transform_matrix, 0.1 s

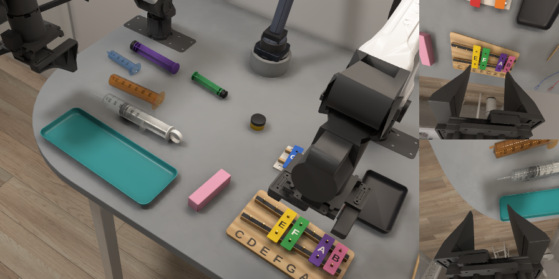R 397 -294 913, -5 5 -100, -3 100 5, 72. L 397 284 907, 6 -1 -100, 3 100 -1, 72. Camera 865 328 1486, -60 -33 -73, -55 84 7
right matrix: -0.998 -0.025 -0.050 0.397 -0.028 0.998 0.051 -0.294 0.049 0.052 -0.997 0.913; gripper: 0.072
left matrix: -0.998 0.032 0.061 0.397 0.032 0.999 -0.014 0.284 -0.062 -0.012 -0.998 0.907; gripper: 0.072

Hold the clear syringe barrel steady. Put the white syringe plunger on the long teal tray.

right matrix: -0.990 -0.139 -0.023 0.392 -0.140 0.987 0.082 -0.287 0.012 0.085 -0.996 0.910; gripper: 0.070
left matrix: -0.982 0.161 0.097 0.393 0.155 0.986 -0.059 0.252 -0.105 -0.043 -0.994 0.906; gripper: 0.070
